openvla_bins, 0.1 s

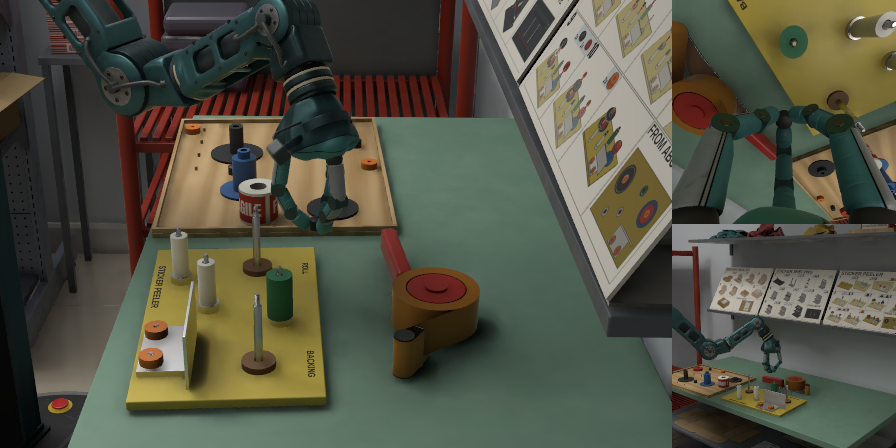R -24 -8 1282, -1 90 44, -53 -38 76, 14, tips 0 -15 152, 13 7 152, -14 8 152. Base. Camera 688, 1 -90 -44

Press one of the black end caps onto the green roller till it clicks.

119 135 117 128 128 128 1 128 128 128 128 128 128 128 128 128 128 128 128
